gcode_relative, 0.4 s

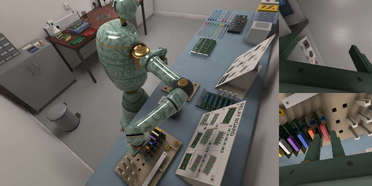R -160 -622 961, 0 0 -100, -96 -29 0, 22. L 398 105 706, 0 0 -100, 0 100 0, 110. Base. Camera -166 -869 1697, 16 62 -77, 89 -42 -15

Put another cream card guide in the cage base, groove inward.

T1 G91 G1 X-59.6 Y-11.2 Z-18.3 A0.1 B-0.1 C6.8 S22.0
